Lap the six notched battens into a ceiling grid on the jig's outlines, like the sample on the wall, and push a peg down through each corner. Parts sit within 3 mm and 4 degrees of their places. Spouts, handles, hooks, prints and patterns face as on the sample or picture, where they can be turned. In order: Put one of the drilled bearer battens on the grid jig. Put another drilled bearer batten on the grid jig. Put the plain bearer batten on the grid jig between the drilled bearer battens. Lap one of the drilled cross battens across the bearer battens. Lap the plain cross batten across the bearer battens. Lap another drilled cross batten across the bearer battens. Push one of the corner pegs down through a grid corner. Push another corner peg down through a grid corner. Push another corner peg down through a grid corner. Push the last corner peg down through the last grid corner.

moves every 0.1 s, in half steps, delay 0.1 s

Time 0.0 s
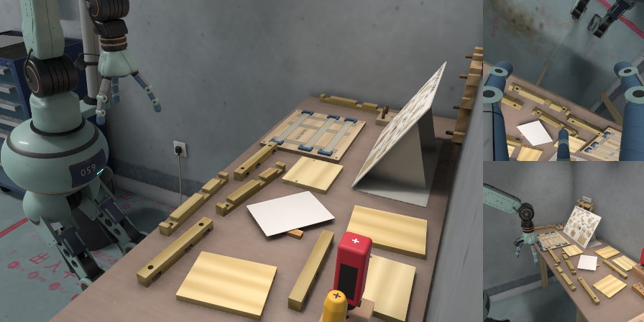C529 R425596491500600500549500587142t500418647i571541647m429541647e365500546

hold
B502502500
B509505500
B518511500
B527517500
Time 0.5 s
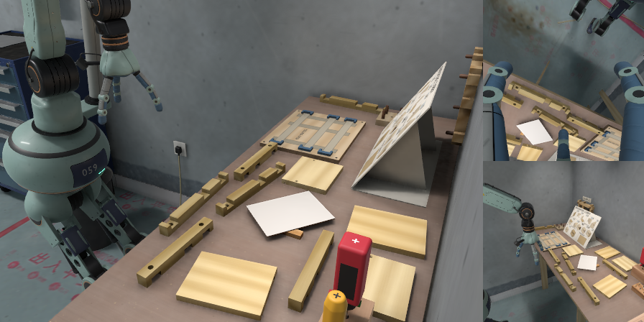C529 R428595491501600500549500587142t500418647i571541647m429541647e370500546

B534521500
B541526500
B547529500
B552532500
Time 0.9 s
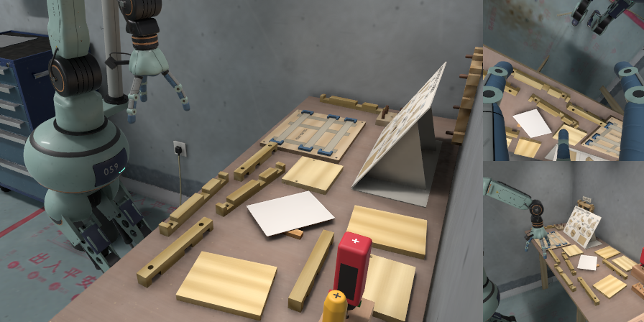C529 R449595493501600500549500587142t500418647i571541647m429541647e391500547

B554533500
B555534500
B556535500
B555534500
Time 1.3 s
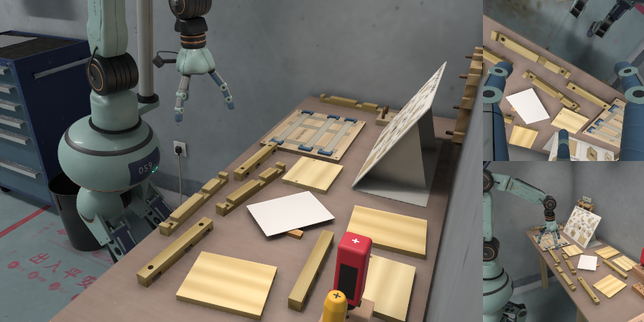C529 R478596494500600500549500587142t500418647i571541647m429541647e419500548

B552533500
B549531500
B543527500
B537523500
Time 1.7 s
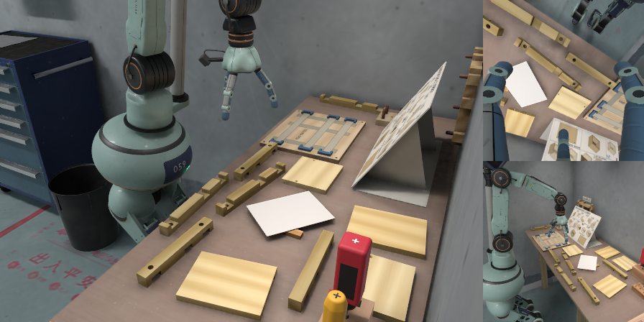C529 R505596495500600500549500587142t500418647i571541647m429541647e445500550

B530518501
B521513501
B513508500
hold
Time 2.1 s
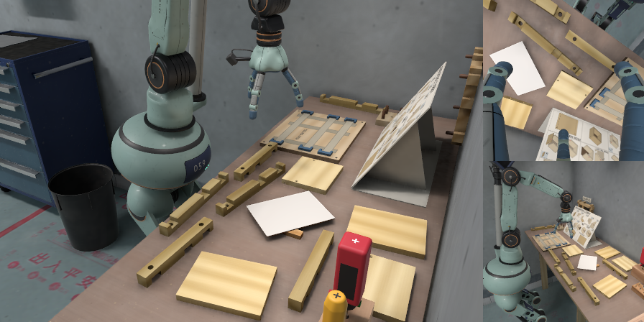C529 R517596496500600500549500587142t500418647i571541647m429541647e457500550

hold
hold
hold
hold
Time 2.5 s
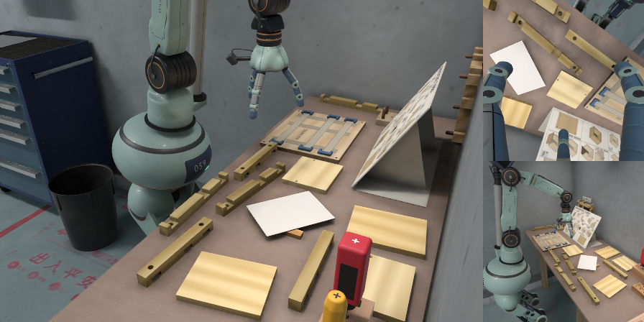C529 R516596496500600500549500587142t500418647i571541647m429541647e457500550

R494506495500506500500t500507500i494497500m506497500
R485512490500514500500t500512500i490494500m510494500
R477518486500522500500t500511500i490494500m510494500
R470522482500528500500t500509499i491495499m509495499
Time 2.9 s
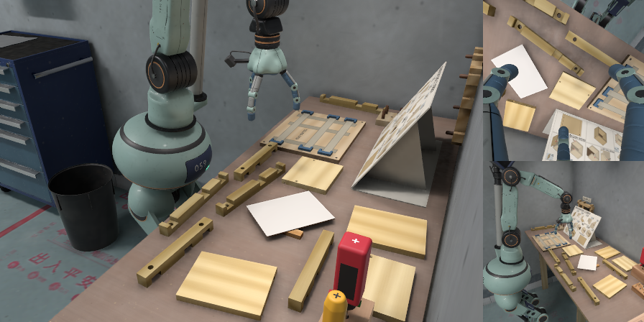C529 R513598494500600500557500582125t500429647i561535647m439535647e457500550

R466526477500532500500t500506500i491495500m509495500
R464528475500534500500t500505500i490495500m510495500
R462530476500536500500t500505500i490494500m510494500
R462530476499536502500t500507500i490494500m510494500
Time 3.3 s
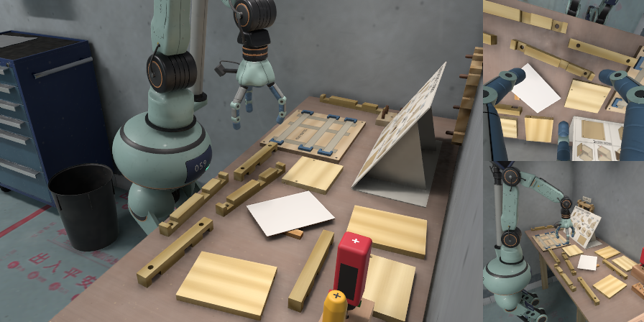C529 R505604489501600500576499564103t500437647i550529647m450529647e458500549

R462530476499536502500t500508500i490494500m510494500
R462530476500536500500t500508500i490494500m510494500
R463528473500536500500t500508500i490494500m510494500
R462530476498536501500t500509500i490494500m510494500
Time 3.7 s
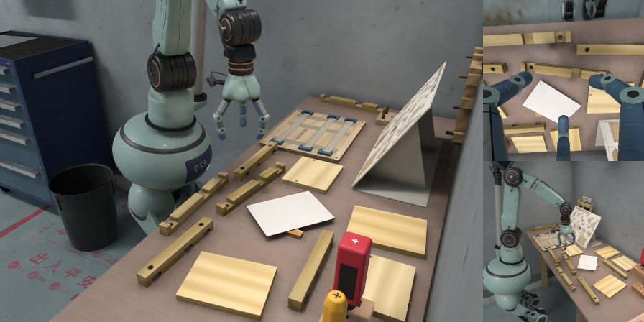C529 R497611483500600500591500541078t500447647i538522647m462522647e460501546

R462530476498536501500t500509500i495497500m505497500
R464528475500536500500t500511500i495497500m505497500
R462530476501536502500t500512500
R464530475501536502500t500503499i494496498m506496498
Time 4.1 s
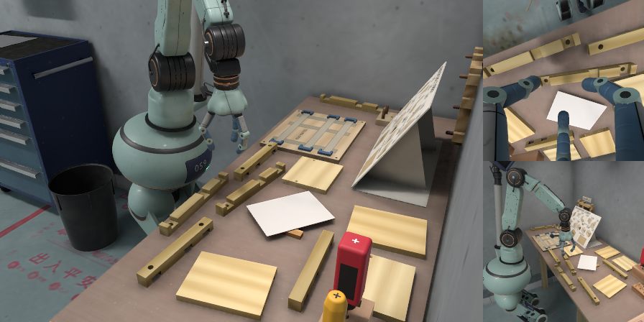C529 R488618478500600500599500514058t500460647i531518647m469518647e462502541

R464530475498536501500t500509497i486492495m514492495
R462530476498536501500t500503500i501501500m499501500
R462530476500536500500
R464530475500536500500
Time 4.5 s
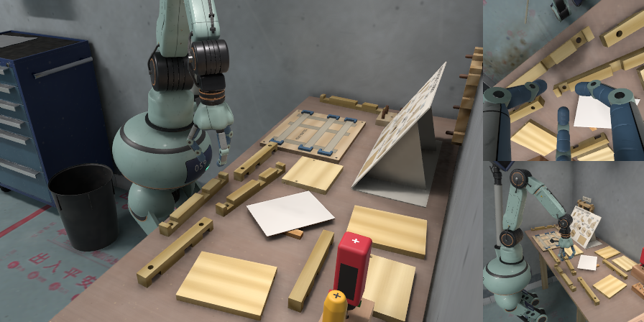C529 R480624472500600500599500486049t500465646i527516646m473516646e463503534

R464532475499536502500
R464534477499534502500
R467534480500530500500
R472536481500528500500
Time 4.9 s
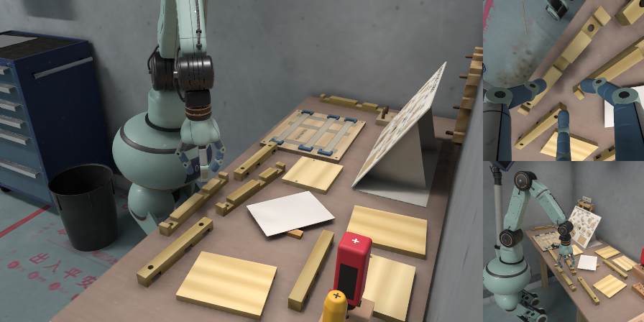C529 R472632467500600500592500461054t500465647i530518646m470518646e463506526

R480532487500520500500
R488526493498510501500
R495514497498504501500
hold
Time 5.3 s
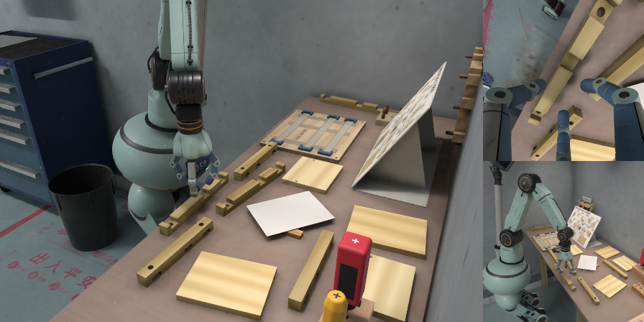C529 R469637465500600500587500452054t500465647i530518646m470518646e463508520

hold
R498522501
R498544499
R499550498
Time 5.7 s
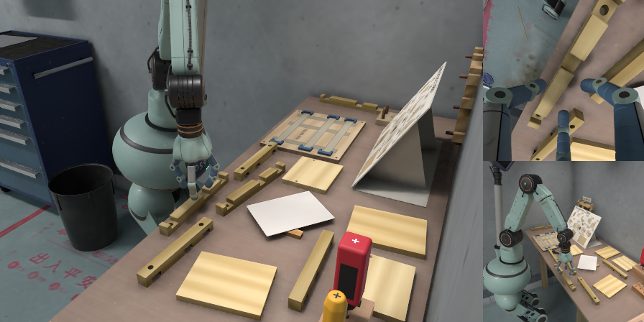C529 R469642465500600500588500452054t500465647i530518646m470518646e464510517

R499542498
R498528501
R500516500
hold
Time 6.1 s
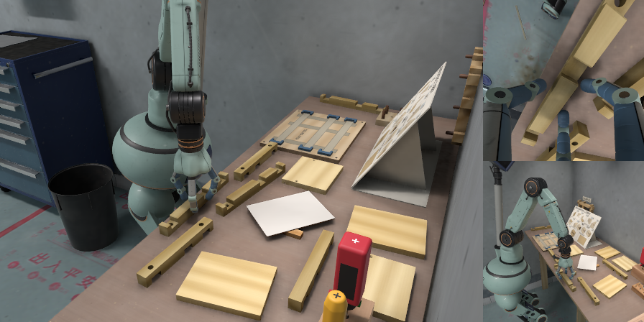C529 R468649465500600500588500452054t500465647i530518646m470518646e465513511

R500502500
hold
R500500500
Rt500506500i495497500m505497500
Rt500512500i490494500m510494500
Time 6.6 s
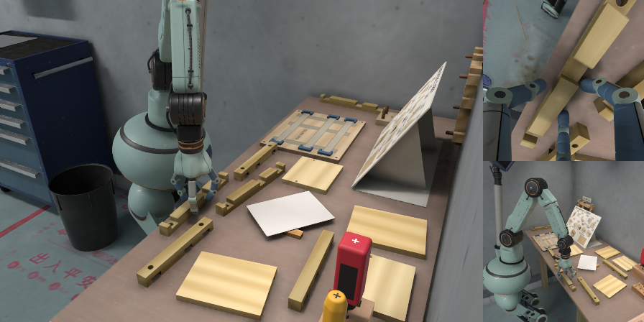C529 R468649465500600500588500452052t500466647i529517646m471517646e465513511

Rt500512500i490494500m510494500
Rt500512500i490494500m510494500
Rt500504498i496497498m504497498
Rt500512494i485490492m515490492
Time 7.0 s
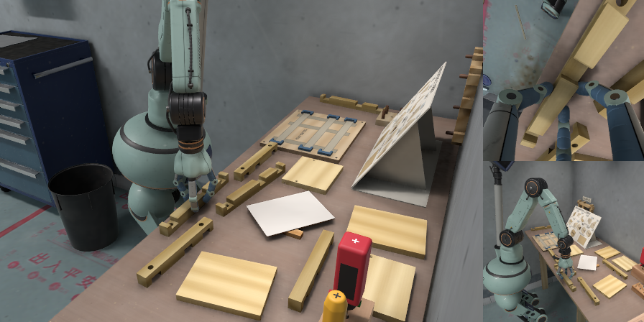C529 R468649465500600500588500452035t500476648i522514648m478514648e465513511

Rt500520489i475484484m525484484
Rt500524488i475484484m525484484
R500496500t500526488i479484486m521484486
R500480500t500525488i483484488m517484488
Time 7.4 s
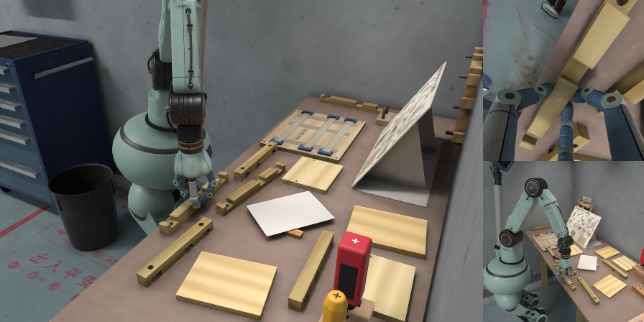C529 R469649465500600500588500452019t500476646i508512642m492512642e465513511

R502460501
R511442516
R522432533
R538442558
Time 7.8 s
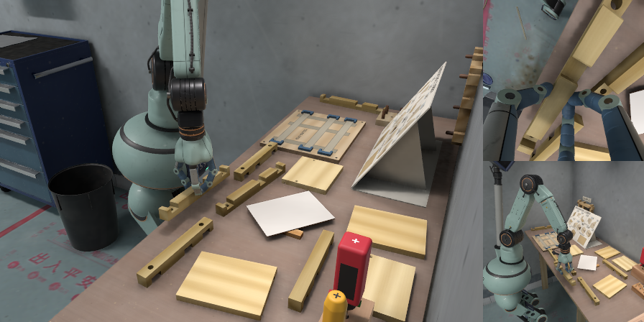C529 R471637468500600499587500452017t500476647i506512641m494512641e464507523

R550460579
R557476588501500498500
R558488591
R559496593501500498500
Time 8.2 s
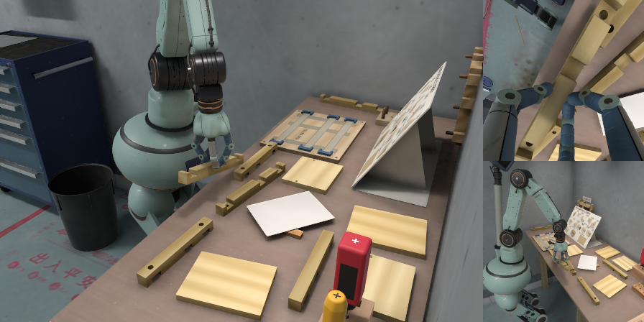C529 R483631487501600499588499452017t500476647i506511641m494512641e462502539

R560498593
R560500593501500498500
R559500593501500496500
R561500595
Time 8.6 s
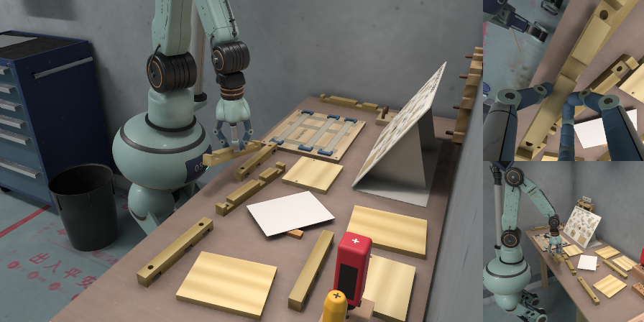C529 R496631507502600498587497452017t500476647i506511641m494512641e459500548

R560500593
R560502591501498498500
R560500593
R561500595503500495500
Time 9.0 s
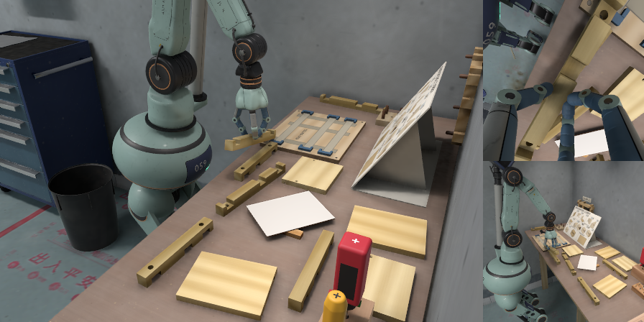C529 R509631527503600498588496452017t500476647i506511641m494511641e458500549

R561502595
R561502595
R562502592501500498500
R563502594
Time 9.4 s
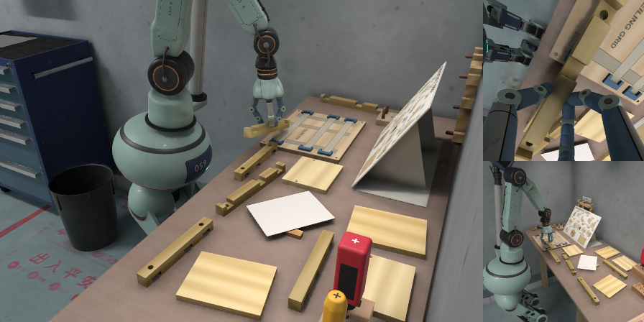C529 R523631548505600497588495452017t500476647i506511641m494511641e465501549

R561504595501500498500
R561510595
R560518591503500497500
R550528579
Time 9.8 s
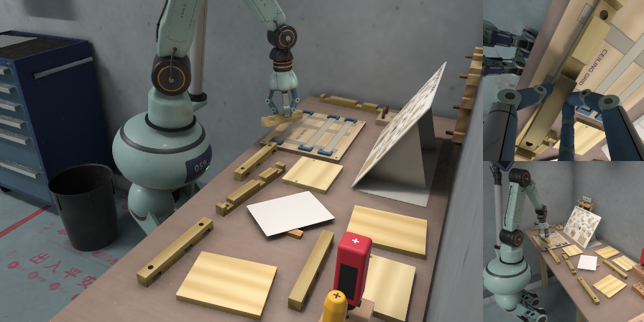C529 R536633568506600497587493452017t500476647i506511641m494511641e478505554

R539534563501500498500
R526536538
R511532518
R504518505
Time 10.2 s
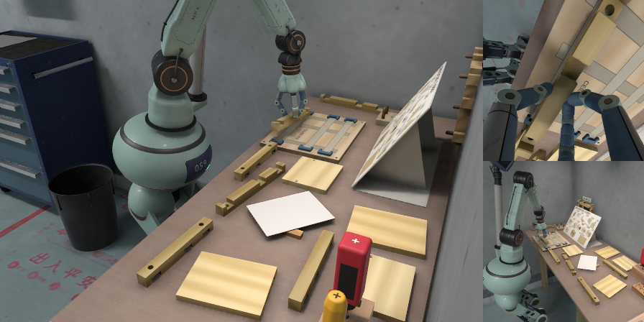C529 R542640577507600498587493452017t500476647i505511641m493511642e488509559

Ri490485490m513486488
hold
hold
R506500507506498492500
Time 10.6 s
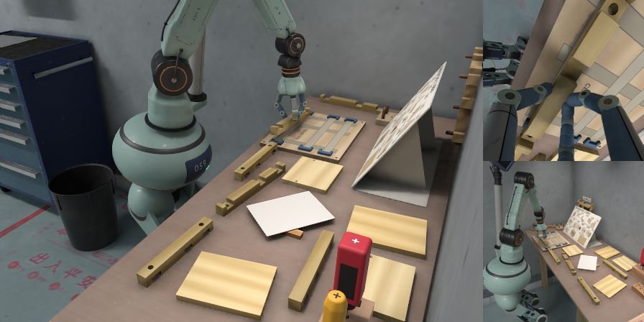C529 R542641577507600498587493452017t500476647i504511641m493511641e488510559

R509496508511494486500
R510494507511494486500
R511496509509496489500
hold
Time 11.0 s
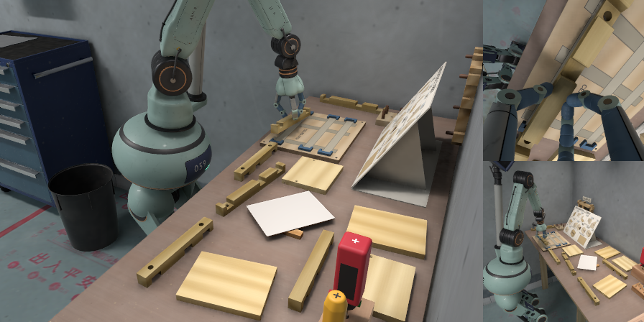C529 R542640577515599506589490455017t500476647i504511640m492511641e485508557

R513500509503500495500m513485490
hold
R511502509
hold
R512504507507502502500
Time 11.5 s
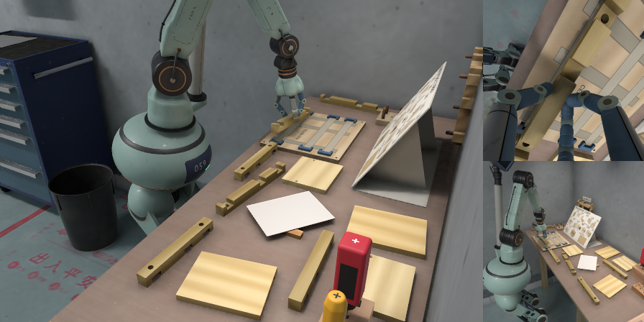C529 R542639577516599507589489455017t500476647i503511640m492511641e485508557

R514504506517500508500
R516504506524500512500
R519504507529500512500
R517504510526500511500
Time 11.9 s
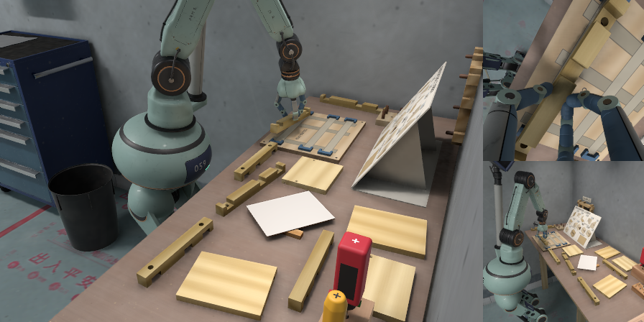C529 R542640577508598520589502455017t500475647i503511640m492511641e488509554

R518504511519500507500
R516504512511502503500
hold
hold
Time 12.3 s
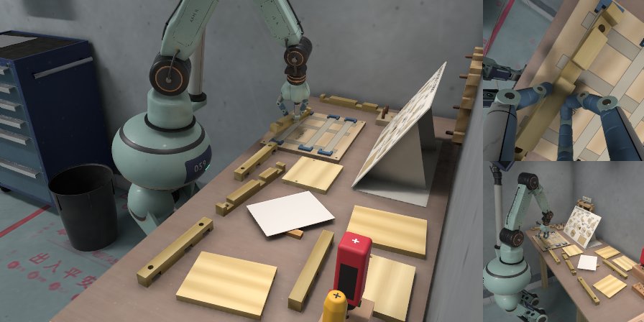C529 R543639577502595531589512457017t500475647i502511640m491510642e491511552

R512506513
R512506513501502498500
R515506514508498493500
R515506516515496487500
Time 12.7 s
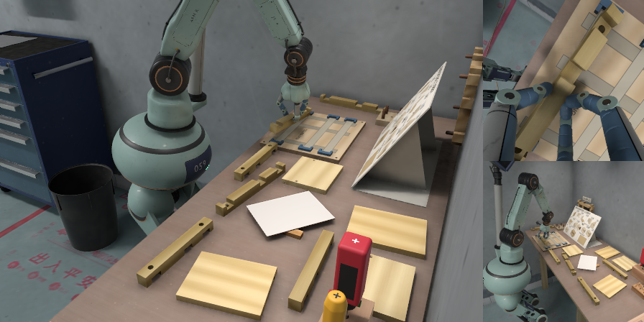C529 R543640578502594533590512459017t500475647i501511639m490509642e491511551

R517506516517496487500
R517506514513498488500
hold
R515506514503502497500
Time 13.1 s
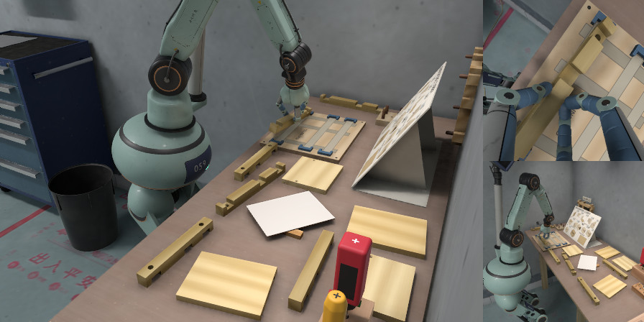C529 R543640578507591542593509463017t500474647i500510638m489509642e491511550

hold
Ri495487493m517488488
R515506516501502496500
R516506518508498491500
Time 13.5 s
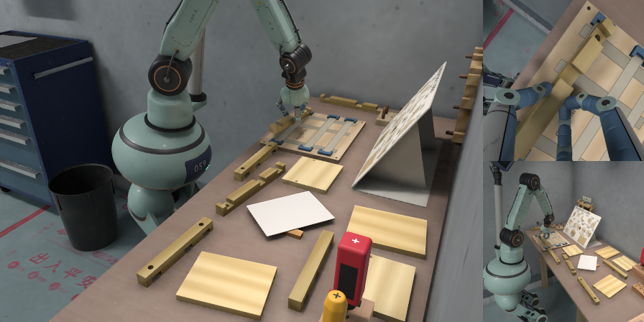C529 R543640578508590542593509464017t500474647i500510638m489509642e491511549

R518506520513496486500
R518506518513496486500
R518506518511496488500
R516506518508498491500
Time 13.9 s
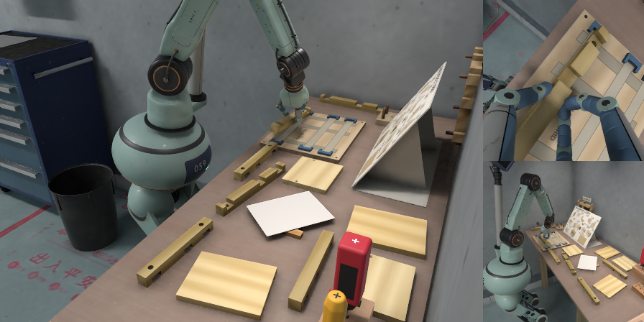C529 R544639579512586550595504469017t500474647i499510638m489508642e492512548

hold
hold
R516506520508500493500
R517508522516498489500
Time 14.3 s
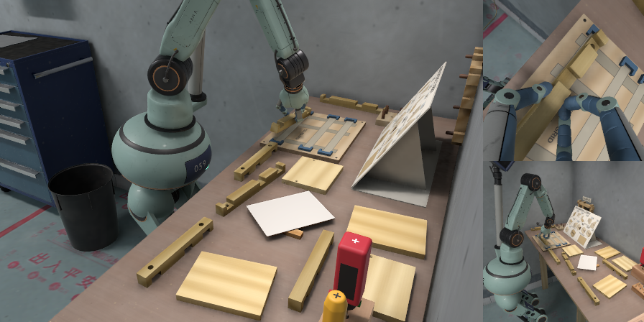C529 R545639579514584553596502471017t500474647i499510637m489508642e492512547

R517508522516498489500
R517506522512498490500
R514506521508500493500
hold
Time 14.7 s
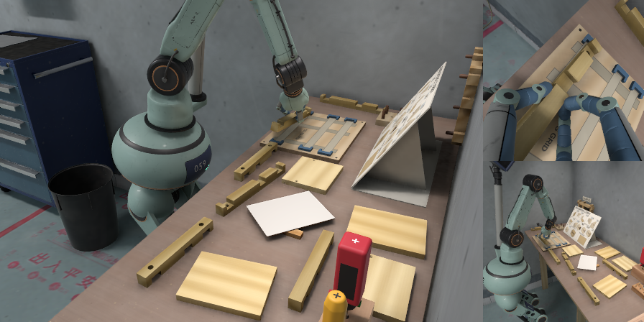C529 R545639580517578560597499474017t500474647i499510637m489508642e494514545

hold
hold
R514508521508500493500
R515508523518496491500
